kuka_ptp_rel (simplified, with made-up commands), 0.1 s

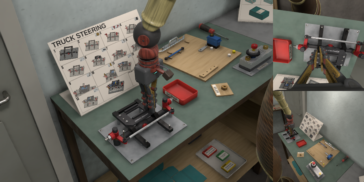R joints -39 26 41 88 -1 25 25, 444 338 957, 0 -1 -100, -25 97 -1, 8. Torso joints 415. Base. Camera -200 773 1621, 68 -40 -61, -55 -83 -7

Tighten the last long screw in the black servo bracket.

PTP_REL {A1 0.05, A2 0.14, A3 -0.10, A4 -0.15, A5 0.79, A6 0.28, A7 8.83}
GRIP(13.2)
